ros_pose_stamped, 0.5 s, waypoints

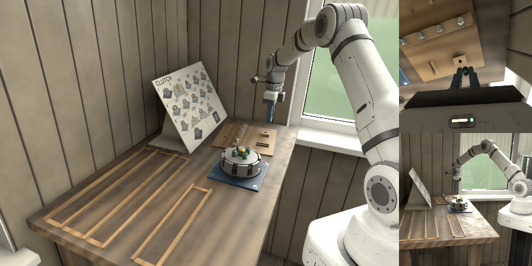R -90 -637 88, 0 -1 -100, -77 -64 1, 15. Base. Camera 540 220 507, -31 -84 -44, -94 34 1
pose: {position: {x: -0.0904, y: -0.6370, z: 0.0877}, orientation: {x: 0.905, y: -0.425, z: 0.001, w: 0.006}}
gripper: {position: 0.0149}
base: {forward: 0.0000, left: 0.0000, turn_left: 0.000}

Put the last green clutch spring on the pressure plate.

pose: {position: {x: 0.0581, y: -0.5285, z: 0.1364}, orientation: {x: 0.813, y: -0.583, z: 0.001, w: 0.004}}
gripper: {position: 0.0000}
base: {forward: -0.0001, left: 0.0000, turn_left: 0.000}
